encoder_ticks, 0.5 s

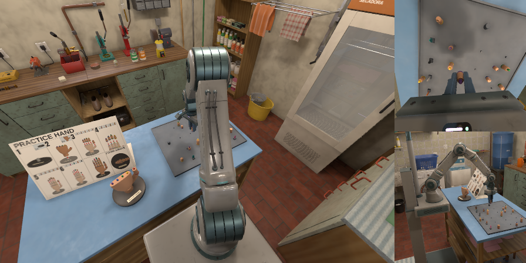R joints 24 37 4 103 -5 40 -123, 537 -186 128, 0 -1 -100, 96 28 0, 15. Torso joints 605. Base. Camera -8 109 776, 58 -35 -74, -51 -86 0
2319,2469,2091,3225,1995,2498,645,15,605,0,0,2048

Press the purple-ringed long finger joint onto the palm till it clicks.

2145,2353,2103,3387,2000,2452,832,0,605,0,0,2048
